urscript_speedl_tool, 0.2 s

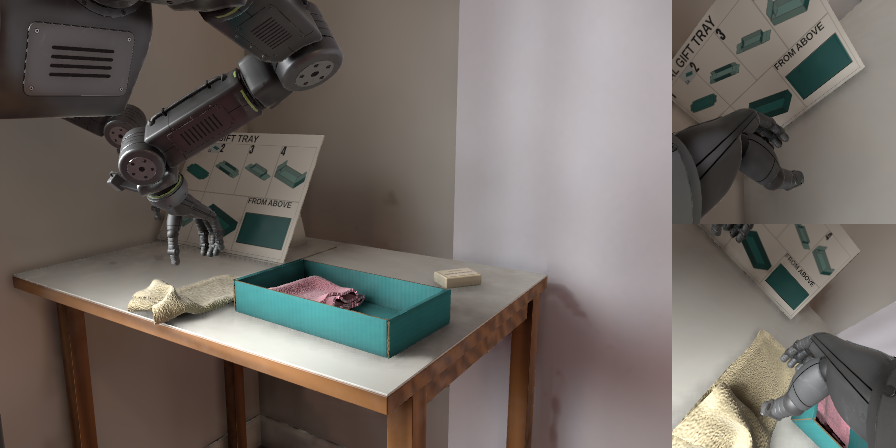R -251 256 1002, 0 100 0, 54 0 84, 58, tips 12 4 105, 18 74 105, 3 74 105, -11 75 102, -23 76 91. L -356 229 1248, -4 100 -7, -50 -9 -86, 43, tips 12 -12 105, 18 -67 105, 3 -68 105, -11 -68 102, -24 -69 92. Base. Camera 1082, 0 20 98, 100 1 0

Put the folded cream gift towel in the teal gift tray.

speedl(in_tool([0.004, 0.002, 0.005, 0.00, 0.00, 0.00]), a=5) # right
rq_move(72) # right
set_thumb([0.000, 0.000, 0.000]) # right
set_index([0.000, 0.000, 0.000]) # right
set_middle([0.000, 0.000, 0.000]) # right
set_ring([0.000, 0.000, 0.000]) # right
set_little([0.000, 0.000, 0.000]) # right
speedl(in_tool([0.000, 0.000, 0.000, 0.00, 0.00, 0.00]), a=5) # left
rq_move(118) # left
set_thumb([0.000, 0.000, 0.000]) # left
set_index([0.000, 0.000, 0.000]) # left
set_middle([0.000, 0.000, 0.000]) # left
set_ring([0.000, 0.000, 0.000]) # left
set_little([0.000, 0.000, 0.000]) # left
set_base([0.000, 0.000, 0.00])
